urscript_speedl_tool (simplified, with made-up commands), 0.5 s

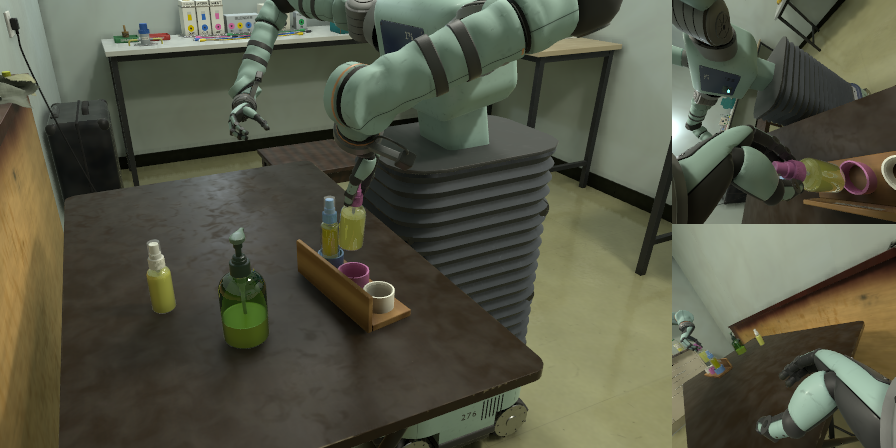R -205 394 1330, 66 35 -66, -72 4 -69, 51, tips 13 7 104, 18 71 105, 3 71 106. L 22 326 762, -29 95 11, -33 1 -95, 15, tips 13 -22 104, 20 -52 106, 5 -47 105. Base. Camera 1235, 0 44 90, 100 1 0

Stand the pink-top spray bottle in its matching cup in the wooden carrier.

right: speedl(in_tool([0.000, 0.000, 0.000, 0.00, 0.00, 0.00]), a=5)
right: rq_move(93)
right: set_thumb([0.000, 0.000, 0.000])
right: set_index([0.000, 0.000, 0.000])
right: set_middle([0.000, 0.000, 0.000])
left: speedl(in_tool([0.025, 0.007, 0.056, 0.00, 0.00, 0.00]), a=5)
left: rq_move(253)
left: set_thumb([0.000, 0.000, 0.000])
left: set_index([0.000, 0.003, -0.001])
left: set_middle([0.000, 0.000, 0.000])
set_base([0.000, 0.000, 0.000])
